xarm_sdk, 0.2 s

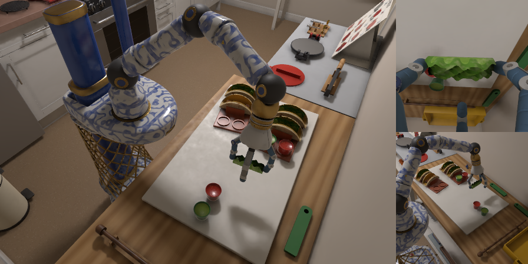R 603 -58 143, 5 -31 -95, 93 -34 16, 99, tips 0 -65 146, 50 31 146, -43 25 147. Base. Camera 715 -507 785, -36 56 -74, 84 55 1
arm.set_servo_cartesian([603.4, -57.6, 143.0, 170.4, 15.5, 67.5])
arm.set_gripper_position(594)
arm.move_thumb(0.0, -64.5, 146.5)
arm.move_index(50.2, 30.6, 146.4)
arm.move_middle(-42.8, 24.9, 146.7)
base.move(0.0, 0.0, 0.0)

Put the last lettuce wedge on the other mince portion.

arm.set_servo_cartesian([571.4, -6.8, 141.8, 170.7, 15.9, 68.6])
arm.set_gripper_position(504)
arm.move_thumb(0.0, -59.0, 146.9)
arm.move_index(44.4, 23.1, 146.6)
arm.move_middle(-42.5, 24.8, 146.7)
base.move(-0.1, 0.1, 0.0)
